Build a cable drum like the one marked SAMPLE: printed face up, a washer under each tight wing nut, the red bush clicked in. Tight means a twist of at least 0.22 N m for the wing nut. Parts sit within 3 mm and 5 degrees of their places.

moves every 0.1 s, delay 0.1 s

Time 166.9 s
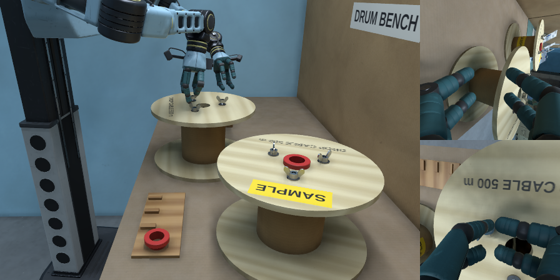C523 R487564492486595473480524595000t501500632i519513605m481512606r481488606e455504442 L516570560525554420505416445038t519527631i519473631m481473631r481527631e446505643

R550489527500490500500t500501500e524482547
R557494531501488500500
R555496530501488499500
R548497526500489499500
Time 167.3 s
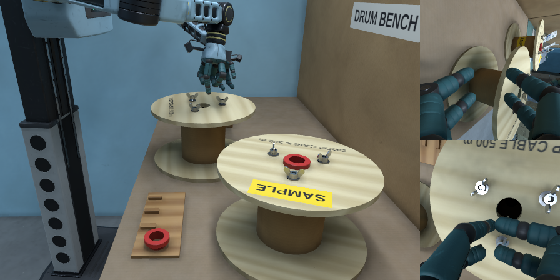C523 R504561501487595471468524592000t501501632i519513605m481512606r481488606e462499459 L516570560525554420506416445038t519527631i519473631m481473631r481527631e446505643

R534498519500492498500
R519498511
hold
hold
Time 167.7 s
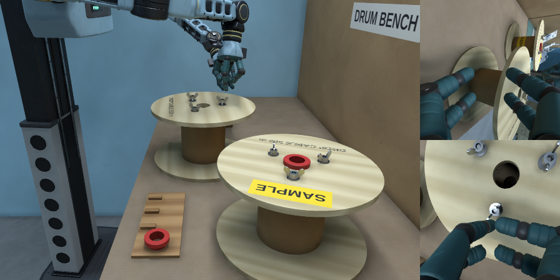C523 R513561507490595470462524590000t501501632i519513605m481512606r481488606e464498470 L516570561525554420506416446038t519527631i519473631m481473631r481527631e446505643

hold
hold
R495507506
R492514511
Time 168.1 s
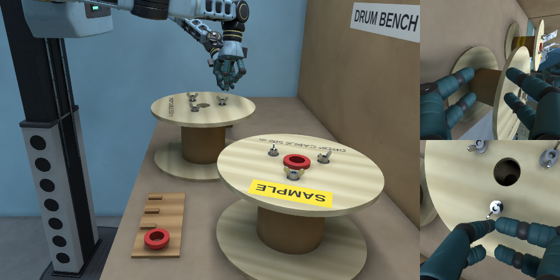C523 R514561507491595470462524589000t501501632i519513605m481512606r481488606e464498470 L516570560525554420506416445038t519527631i519473631m481473631r481527631e446505643

R493519511
R497520505
R506516493
R513510482
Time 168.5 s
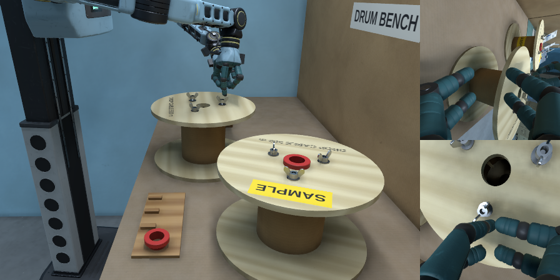C523 R513568510491595470462524589000t501501632i519513605m481512606r481488606e463501473 L516570561525554420506416446038t519527631i519473631m481473631r481527631e446505643

R508505473
R497502470
R482500476
R472500484t500497501
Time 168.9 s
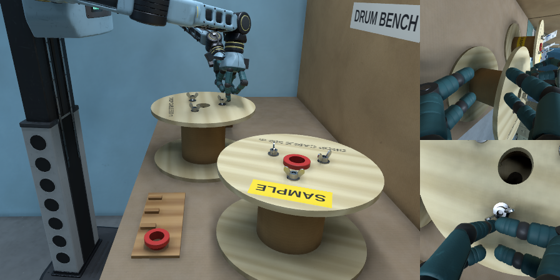C523 R514569502491595470462524589000t501503631i519513605m481512606r481488606e463501466 L516570561525554420506416446038t519527631i519473631m481473631r481527631e446505643

R469500499
R472500513t500497501
R484499525
R498499530t500501499
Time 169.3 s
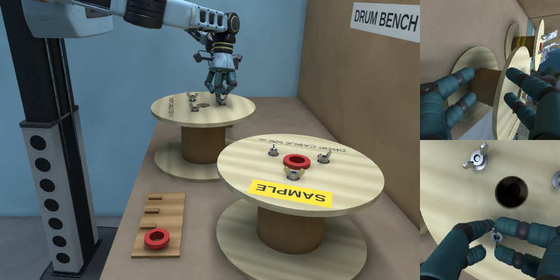C523 R506569503492595470462524589000t501496634i519513605m481512606r481488606e462502462 L516570560525554420505416445038t519527631i519473631m481473631r481527631e446505643

R514499525t500504499
R525500516t500504498
R529499500t499505498
R526499486t499503498
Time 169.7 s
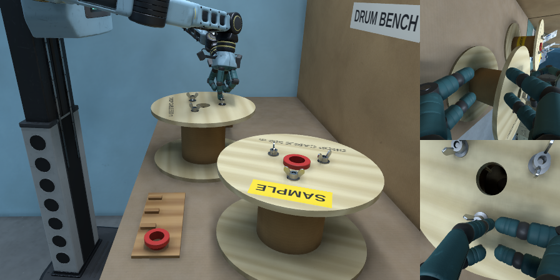C523 R511569510490595470462524590000t502501632i519513605m481512606r481488606e463502473 L516570560525554420505416446038t519527631i519473631m481473631r481527631e446505643

R514500474
R500500468t499499500
R485500471t499499501
R474500481t499497501
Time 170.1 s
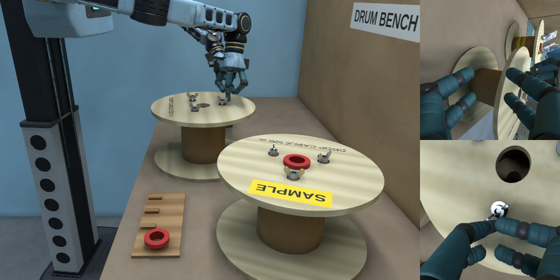C523 R514569502491595471462524589000t501505630i519513605m481512606r481488606e463502467 L516570561525554420506416446038t519527631i519473631m481473631r481527631e446505643

R469500497t499495502
R470500512
R481500524t499497501
R495500529
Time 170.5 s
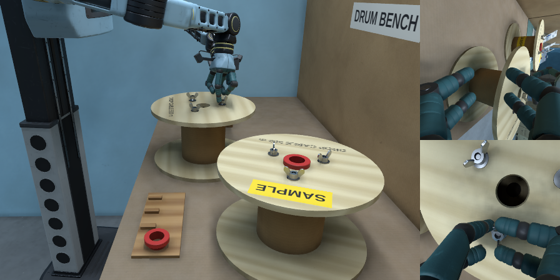C523 R506569503492595470463524589000t501497634i519513605m481512606r481488606e462502462 L516570560525554420505416445038t519527631i519473631m481473631r481527631e446505643

R511500526
R522500517t500505498
R528499503
R528499488t499503498
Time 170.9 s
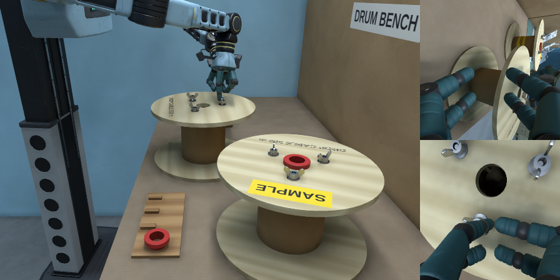C523 R511570510490595470462524589000t502501632i519513605m481512606r481488606e463502473 L516570560525554420505416445038t519527631i519473631m481473631r481527631e446505643

R517499475t499501499
R503500468t499499500
R487500471
R475500479t499496501
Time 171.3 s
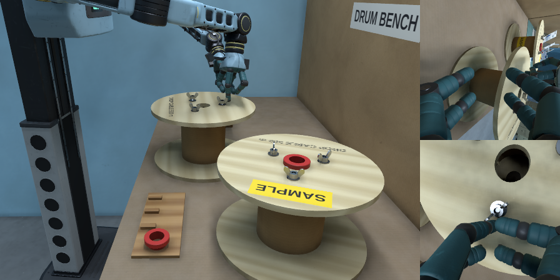C523 R515569502491595471462524589000t501504631i519513605m481512606r481488606e463502468 L516570561525554420506416446038t519527631i519473631m481473631r481527631e446505643

R469500494t499495501
R469500509t499496501
R479500522t499498501
R492500529t499500500
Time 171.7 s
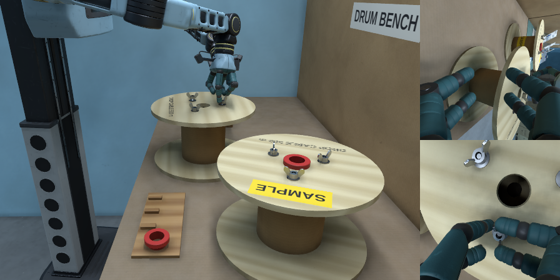C523 R506570503492595470463524589000t501496633i519513605m481512606r481488606e462502462 L516570560525554420505416445038t519527631i519473631m481473631r481527631e446505643

R509500527t499502499
R521500520t499504498
R528499505t499505498
R528499491t499505498
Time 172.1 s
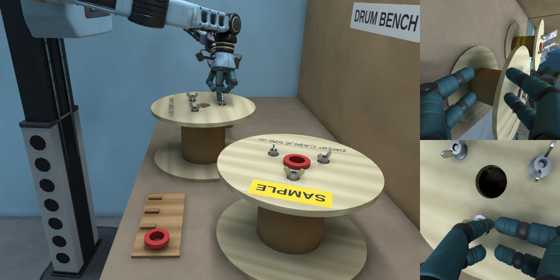C523 R510570510490595470462524589000t501500633i519513605m481512606r481488606e463502473 L516570560525554420505416445038t519527631i519473631m481473631r481527631e446505643

R519499477
R506500469t499500499
R490500469
R477500476t499497501
